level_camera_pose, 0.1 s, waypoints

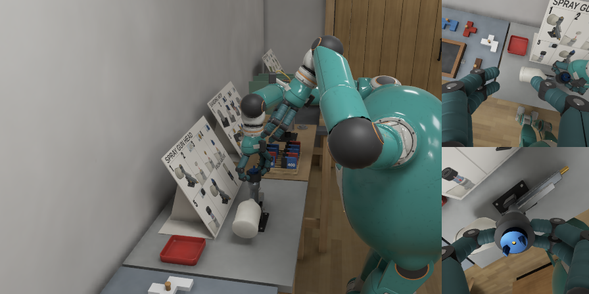R 75 576 1181, -1 100 1, 74 0 68, 39, tips 0 -30 130, 12 25 130, -12 26 130. L 103 352 984, -57 82 6, 9 -1 100, 43, tips 0 31 145, 12 -30 147, -12 -30 147. Base. Camera 739, -2 37 93, 100 5 0
R519644545499600501574500568039t500500500i500500500m500500500 L526588496443582506509499600043t500500500i500500500m500500500 B500500500

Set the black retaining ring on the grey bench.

R519643545499600501567500574025t500513495i500489496m500489496 L526588496443582506510500600043m500500499
